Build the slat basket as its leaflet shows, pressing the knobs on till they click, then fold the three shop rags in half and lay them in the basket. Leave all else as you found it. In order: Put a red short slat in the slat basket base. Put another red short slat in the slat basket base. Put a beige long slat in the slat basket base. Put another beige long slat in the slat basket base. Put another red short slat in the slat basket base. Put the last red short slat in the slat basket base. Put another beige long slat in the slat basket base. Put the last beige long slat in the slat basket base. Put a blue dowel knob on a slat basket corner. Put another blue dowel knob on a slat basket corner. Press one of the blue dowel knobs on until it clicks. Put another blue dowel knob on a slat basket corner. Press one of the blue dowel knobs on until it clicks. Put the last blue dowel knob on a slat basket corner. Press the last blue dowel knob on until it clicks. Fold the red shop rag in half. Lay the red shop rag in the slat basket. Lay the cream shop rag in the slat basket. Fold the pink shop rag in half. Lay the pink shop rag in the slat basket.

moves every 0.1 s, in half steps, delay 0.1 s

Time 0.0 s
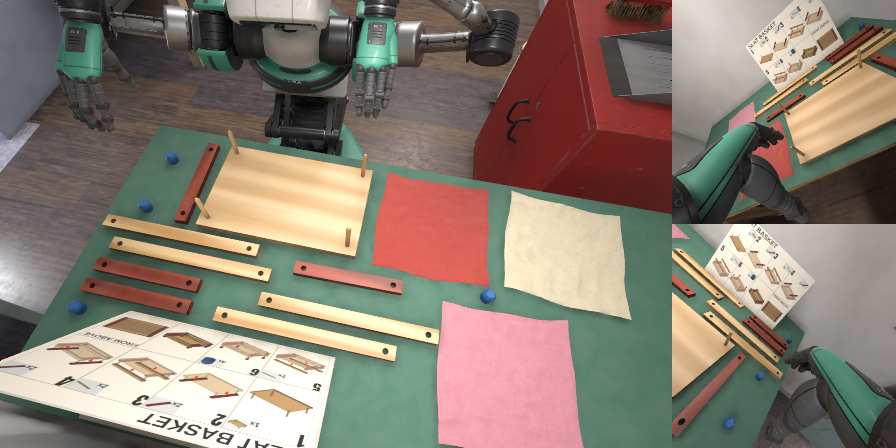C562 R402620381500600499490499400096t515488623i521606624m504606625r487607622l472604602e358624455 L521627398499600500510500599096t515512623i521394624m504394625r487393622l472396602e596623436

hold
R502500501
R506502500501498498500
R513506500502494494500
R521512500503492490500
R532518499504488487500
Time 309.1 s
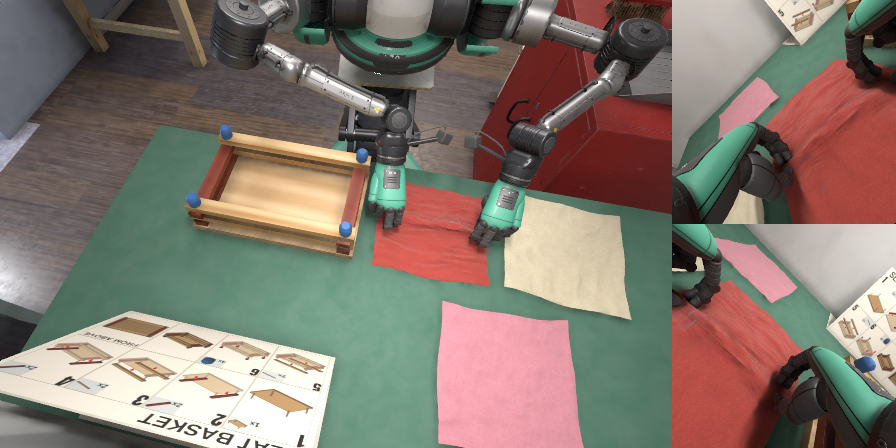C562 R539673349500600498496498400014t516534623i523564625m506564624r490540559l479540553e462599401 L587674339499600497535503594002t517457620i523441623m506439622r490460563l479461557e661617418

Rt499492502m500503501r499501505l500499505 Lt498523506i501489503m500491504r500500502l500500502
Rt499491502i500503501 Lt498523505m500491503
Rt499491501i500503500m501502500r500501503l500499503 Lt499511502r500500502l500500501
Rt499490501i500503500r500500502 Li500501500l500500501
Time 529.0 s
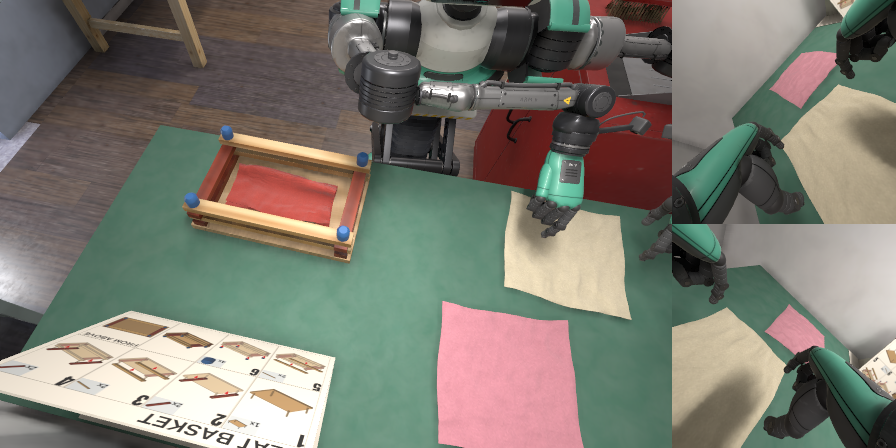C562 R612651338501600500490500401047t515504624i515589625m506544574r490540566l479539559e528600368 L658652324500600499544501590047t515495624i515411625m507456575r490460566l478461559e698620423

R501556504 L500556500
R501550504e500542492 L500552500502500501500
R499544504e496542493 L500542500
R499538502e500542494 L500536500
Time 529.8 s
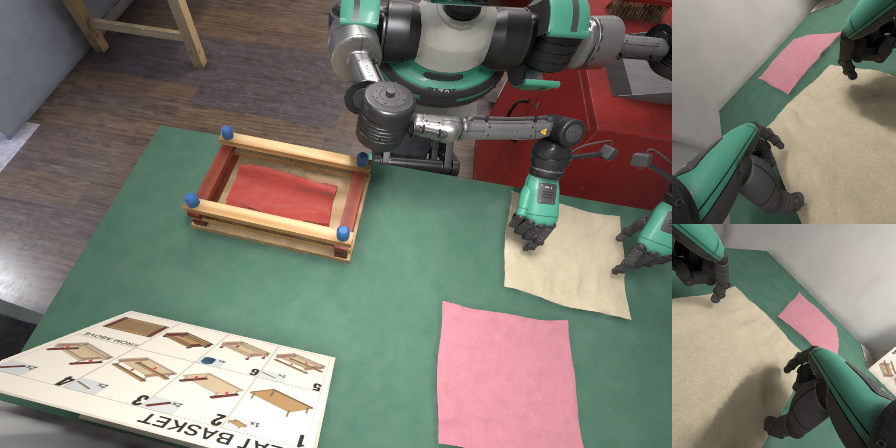C562 R612669339501600501489501401047t515504624i515589625m506544574r490540566l479539559e528614365 L658669324500600500544500590047t515495624i515411625m507456575r490460566l478461559e698621424

hold
R500502500
hold
hold
hold
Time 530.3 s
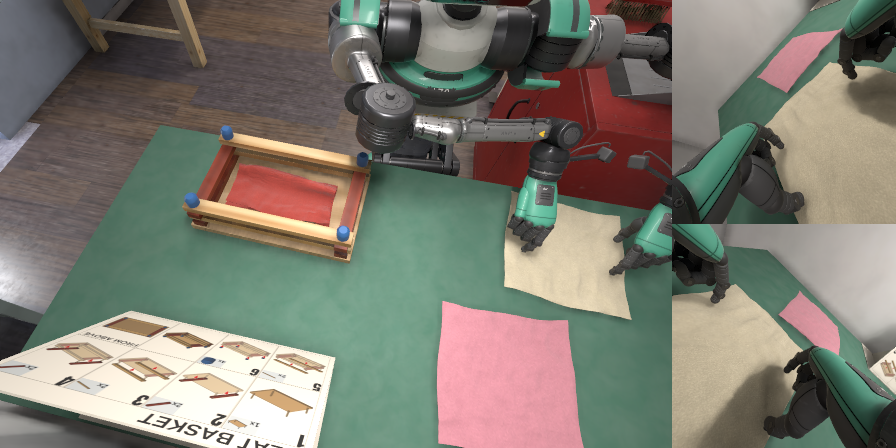C562 R612670339501600500489500401047t515504624i515589625m506544574r490540566l479539559e528615365 L658670324500600500544500590047t515495624i515411625m507456575r490460566l478461559e698621424

hold
R500504500 L500502500
R500508500e498518499 L500506500
R499512502e498528499 L500510500
R500514500e498526499 L500510500
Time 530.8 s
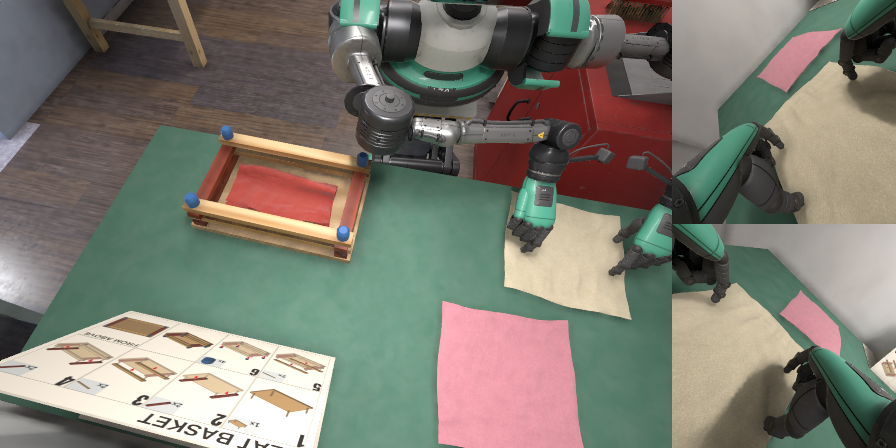C562 R612671339501600500489501401047t515504624i515589625m506544574r490540566l479539559e528616365 L658671324500600500544500590047t515495624i515411625m507456575r490460566l478461559e698621424

R500514500e498516499 L500510500
R500510500 L500512500
R499506502 L500510500
L500508500
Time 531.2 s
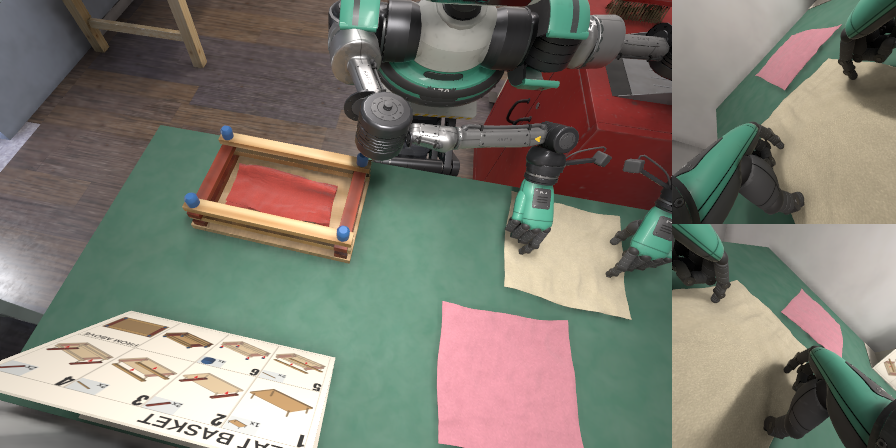C562 R612673339501600500489500401047t515504624i515589625m506544574r490540566l479539559e528620365 L658673324500600500544500590047t515496624i515411625m507456575r490460566l478461559e698621424

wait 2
Rt500504501i500497500 Lt500496500i500503500
Rt500506500i500495500 Lt500494500i500505500
Rt500505500
Ri500495500 Li500506500
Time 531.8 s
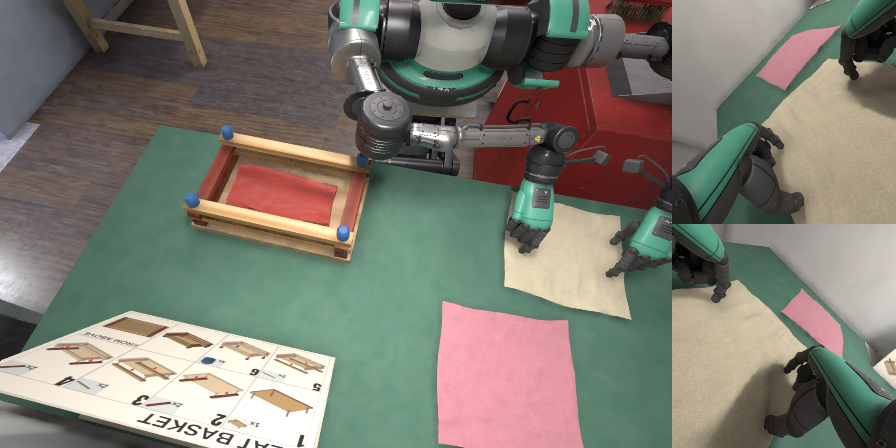C562 R612673339501600501489501401045t515506624i515588625m506544574r490540566l479539559e528620365 L658673324500600499544501590047t515495624i515411625m507456575r490460566l478461559e698621424

Rt500505500i500494500 Lt500499500
Rt500506500
Ri500494500 Li500507500
Rt500501500
Ri500494500
Li501507501
hold
R500506500500500500500i500494500 L501506502t501493501
Lt501482500i502517499m500500497r500499498l501500499
Lt502472497i503528496r500500497l501500497
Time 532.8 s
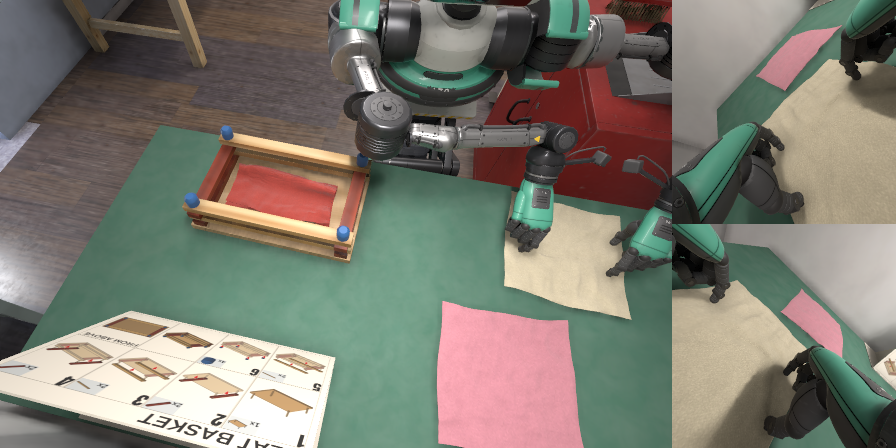C562 R612673339501600500489500401044t515505624i515584625m506544574r490540566l479539559e528620365 L658673324500600499544501590045t515495624i514414626m507456575r490460566l478461559e698621424

Lt502470496i503530495m500500497
Ri500495500 Lt502471494i502526493m500500497r500500497
Ri501495500 Lt502475493i502517494m500500497r500500497l500500498
Lt502482494i502512496m500500497r500500497l500500498
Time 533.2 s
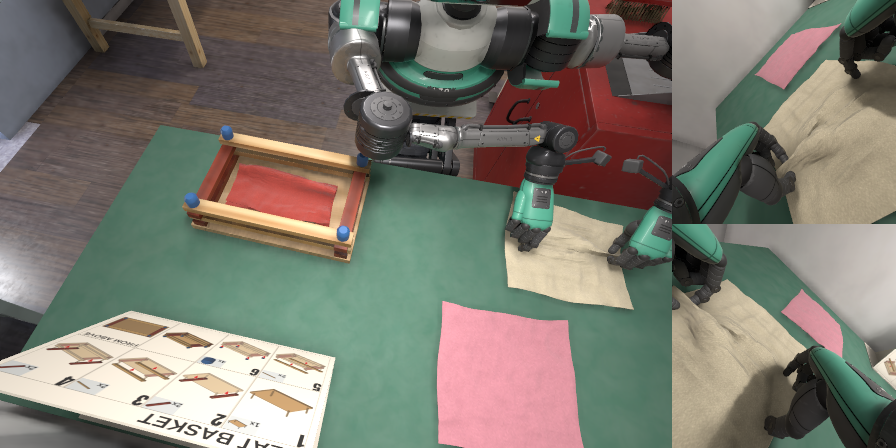C562 R612673339501600500489500401043t515505624i514582625m506544574r490540566l479539559e528620365 L658674324500600500544500590000t516465621i517447620m507456570r490460562l479461556e698621424

Ri501495500 Lt501485495i502511496m500500497r500500497l500499498
Lt501485495i501512496m500500497r500500497l501499498
Lt501484494i501514494m500500497l500499498
Rt500512500i501490499m500500499r500500499 Lt501483494i502515494m500500497r499499498l500499498
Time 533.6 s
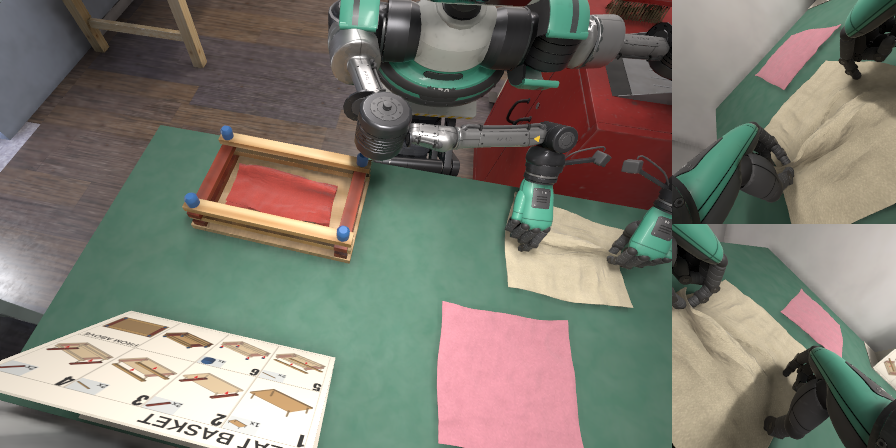C562 R612673339501600500489500401043t515504624i515582625m506544574r490540566l479539559e528620365 L657674324500600500544500590000t516462621i517448621m507456566r491460559l479460553e698621424

Rt501523499i502479497m500500497r500500497l500501498 Lt502482493i503516493m500500497
Rt502533496i503471494l501500497 Lt502481493i503517493m500499498l500499499
Rt502534495i502476494m500500497r500500497l501501497 Lt501480492i501518492r500499499l500499499
Rt503530493i502484495m500500497r500500497l501501498 Li503519492
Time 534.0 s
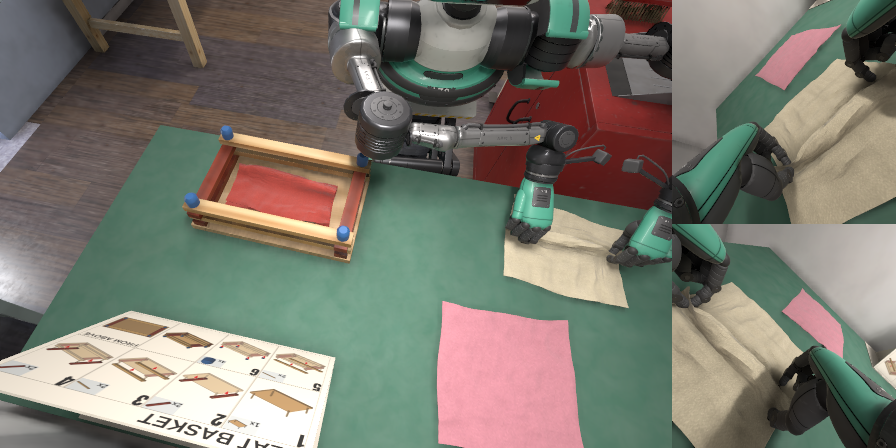C562 R612673340501600501489501401013t515522623i517558621m506544571r490540563l479539557e528620365 L658674324500600499544501590000t516462622i517448622m507455563r490459557l478458552e698621424

Rt502520494i502488496m500500497r500500497l500500498 Lt502479491i503519491r500498499
Rt499490503i498514506m500500504r500500504l500499504 Lt502478491
Rt500501501i499504503m500500503r500500503l500499503 Li504519490
Rt501512497i501492498m499500500r500501500l500501500 Lt502477490i503520490
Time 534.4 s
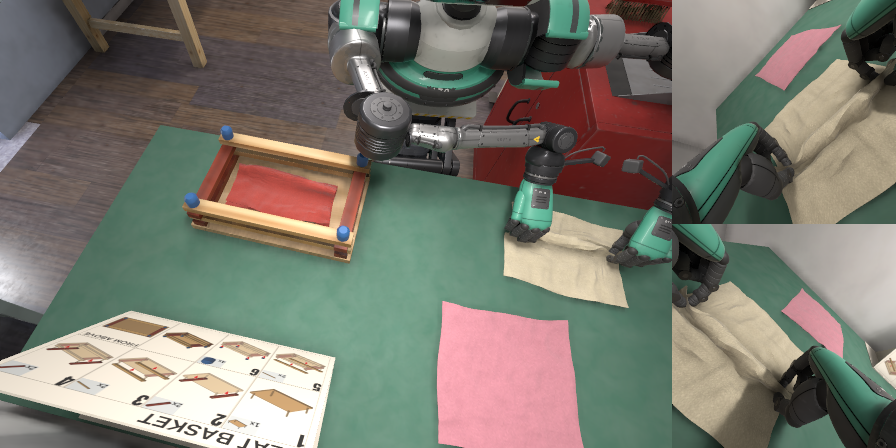C562 R612673339501600500489500401000t516535621i517556623m507543571r490540563l479539557e528620365 L658673324500600499544501590000t516462623i518449623m507455563r490457556l478458551e698621424

Rt501519493i503480491m500500497r500500497l501500497
Rt502519493i503482492m500500497r500500497l501500497
Rt501519493i502483492m500500497r500500497l500500498
Ri503482492m500500497l500500498 Lt502476490
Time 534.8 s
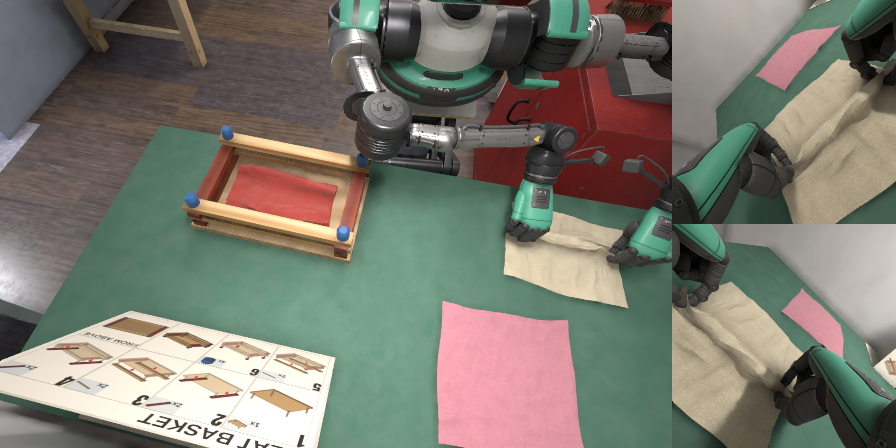C562 R612673339501600500489501401000t516538622i517553622m506544569r490540561l479539555e528620365 L658673324500600499544501590000t516462623i518449623m507455563r490457556l478458551e698621424

R499502498t502520492i504481491m500500497r500500497l500501498
Rt502521492i503480491m500500497r500501497l500501498 L502504501i503521490
R501500498t502521491i503480490m500500497l500501498
L502502501
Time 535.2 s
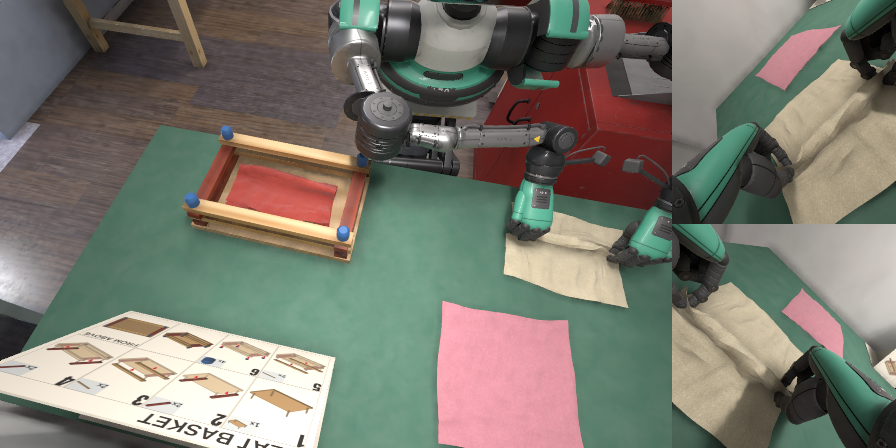C562 R612673339501600500489501401000t516538622i517552623m506544565r491541558l479540553e528620365 L658673324500600499544500590000t516462623i518449624m507455563r490457556l478458551e698621424

R500500500t503523491i504479490m500501498r499501499l500501499 Lt502475489i503522489
R500498500l500501499 L502502501t502474489
Rr499501499 L502500501
R498498499t503524490i504477489r500501499 Li504522488
Lt503473488i504523488
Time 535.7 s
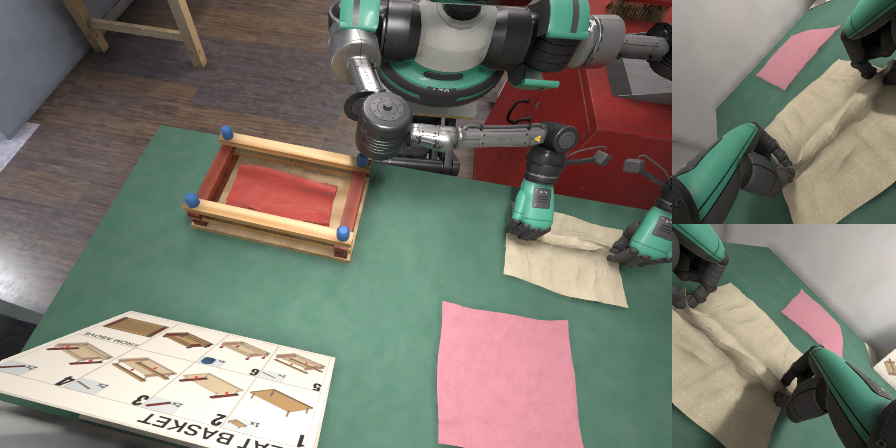C562 R612673339501600500489501401000t516538623i517552624m506545563r490542556l478542551e528620365 L658673324500600500544500590000t516463624i518450624m507455563r490457556l478458551e698621424

Rt503525489r500501499
Rt503526489i505476488 Lt503473488
hold
L500500500
R500498500t503527488i505476487 L500498500t503472488
R500494500 L500496500
R500492500 L500494500
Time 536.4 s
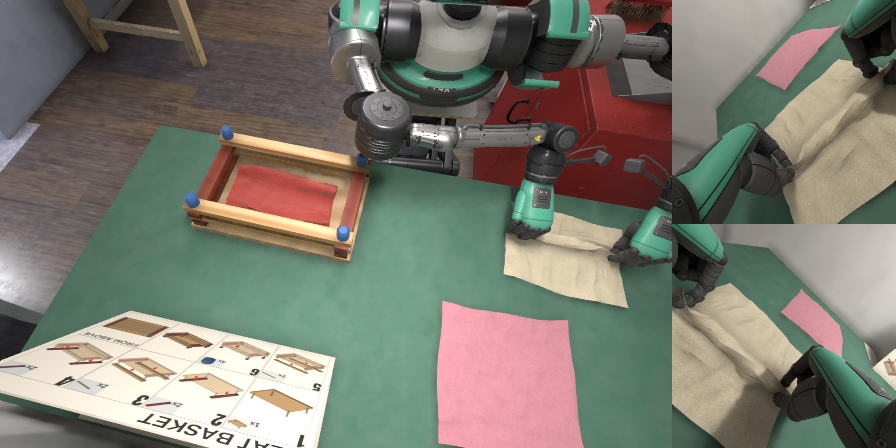C562 R612672339501600500489500401000t515537624i517551624m506545563r490543556l478542551e528620365 L658673324500600500544500590000t516463624i517450624m507455563r490457556l478458551e698621424

R499492502 L500492500
R499490502 L500488500i505524487
R500488500 L499486502
R500486500 L498484501
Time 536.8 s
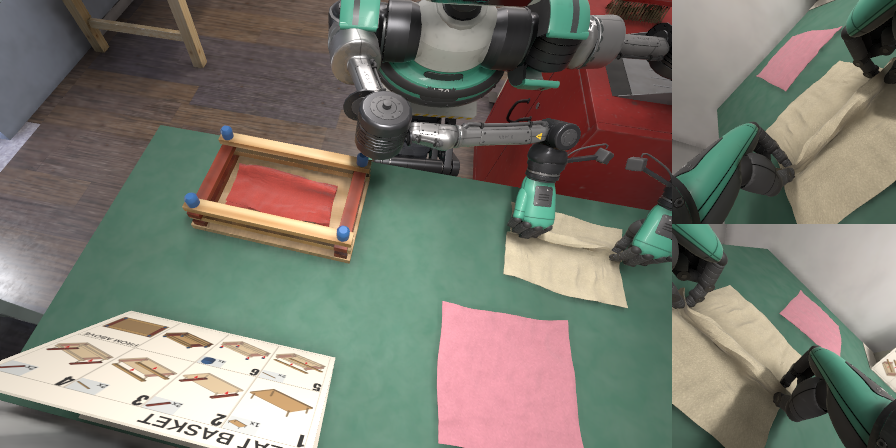C562 R612671339501600500489500401000t515537624i517551624m506545563r490543556l478542551e528619365 L658671324500600500544500590000t516462624i517450624m507455563r490457556l478458551e698621424

R500486500 L500486500
hold
R500496500 L500496500
hold
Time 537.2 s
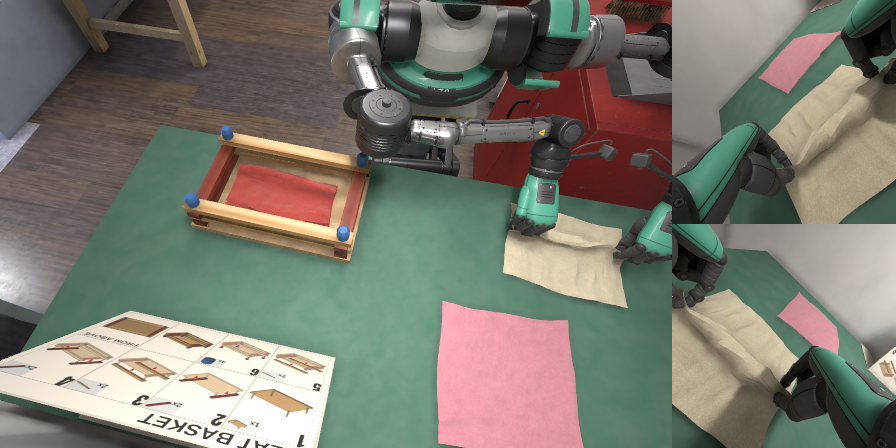C562 R612668339501600500489500401000t515537624i517551624m506545563r490543556l478542551e528618365 L658669324500600500544500590000t516462624i517450624m507455563r490457556l478458551e698621424

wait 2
R500496500 L500498500
R500494500 L500494500
R500488500 L500488500
R500484500 L500482500
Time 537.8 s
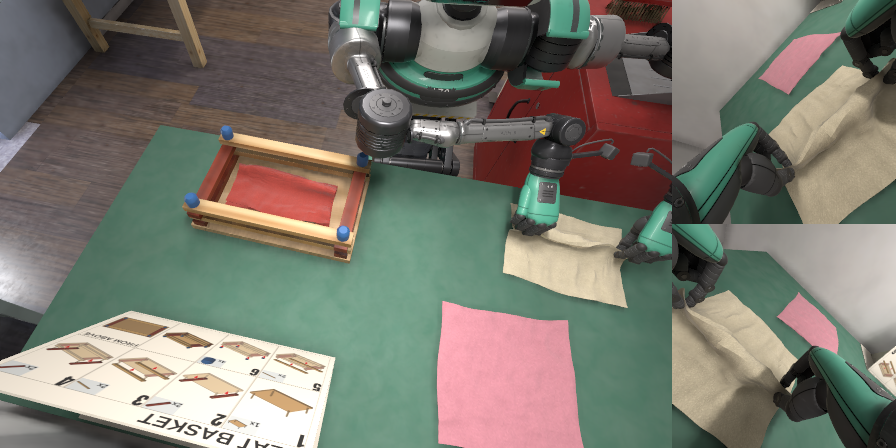C562 R612667339501600500489501401000t515537624i517551624m506545563r490543556l478542551e528618365 L658668324500600500544500590000t516462624i517450624m507455563r490457556l478458551e698621424

R500478500 L499476502
R499472502 L499472502
R499466502e499468502 L500466500
R500464500e499452504 L500462500
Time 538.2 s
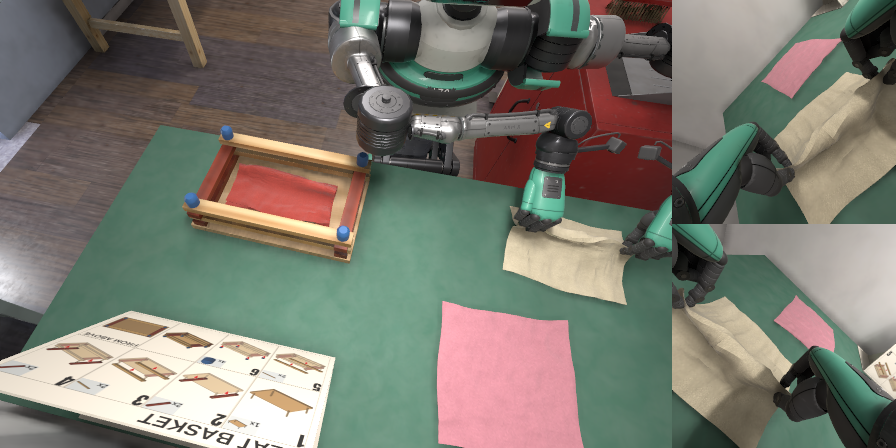C562 R612662339501600500489500401000t515537624i517551624m506545563r490543556l478542551e528616365 L658663324500600500544500590000t516462624i517450624m507455563r490457556l478458551e698621424

R501460498e501458504 L500458500
R500458500e503464505 L498458499
R500458500e502460507 L498456499
R500458500e500460508 L500456500498500499500
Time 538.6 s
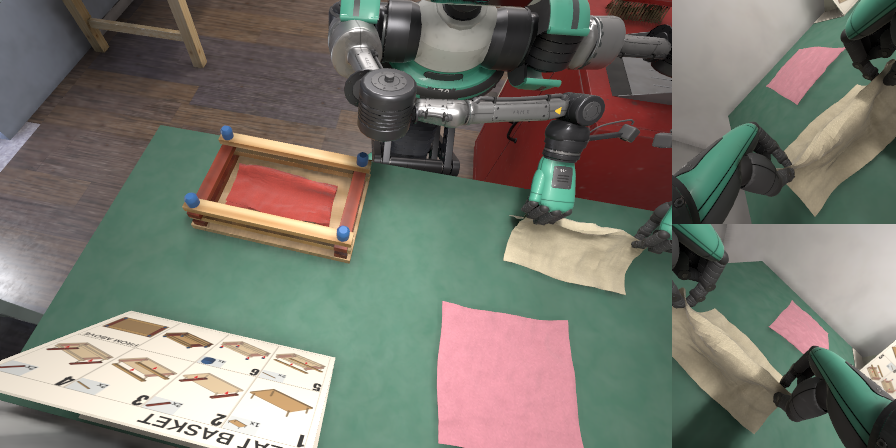C562 R612654339501600500489500401000t515537624i517551624m506545563r490543556l478542551e528608366 L658654324500600500544500590000t516462624i517450624m507455563r490457556l478458551e698620423

R500458500e501462509 L499456502
R498458499500502500500e501458511 L499458502
R496460501e493462510 L496460501
R491460501e491462510 L491456501
